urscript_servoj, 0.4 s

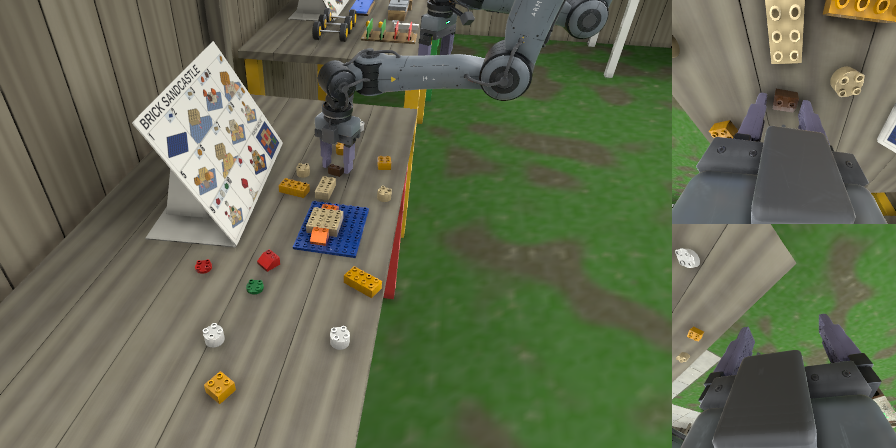R joints 9 -7 -40 97 3 -108 37, 390 38 169, 0 0 -100, 0 -100 0, 94. L joints 5 -1 21 83 42 -86 41, 398 417 24, 0 -1 -100, 97 24 0, 48. Torso joints 517. Base. Camera -294 1199 660, 52 -59 -62, -75 -67 0
servoj([0.1654, -0.1151, -0.6930, 1.6908, 0.0569, -1.8916, 0.6467]) # right
rq_move(0) # right
servoj([0.0880, -0.0199, 0.3698, 1.4428, 0.7276, -1.5042, 0.7199]) # left
rq_move(126) # left
set_torso([0.517])
set_base([0.000, 0.000, 0.0000])

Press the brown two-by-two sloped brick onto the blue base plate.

servoj([0.0934, -0.0310, 0.3838, 1.4306, 0.7201, -1.4769, 0.7175]) # left
rq_move(232) # left
set_base([0.000, 0.000, -0.0001])
